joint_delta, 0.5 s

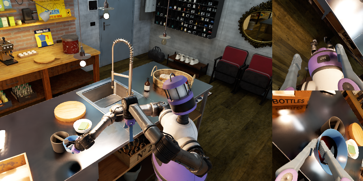R joints 92 6 -92 54 47 -93 -112, 712 -156 139, 50 -52 -69, -45 -84 31, 2. L joints 132 11 -93 87 -49 97 -102, 378 -2 341, 0 0 -100, 0 -100 0, 100. Torso joints 259. Camera 650 917 1190, -27 -82 -51, -96 28 5

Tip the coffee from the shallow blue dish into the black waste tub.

R502561526449476681412498 L500501500502500499501500
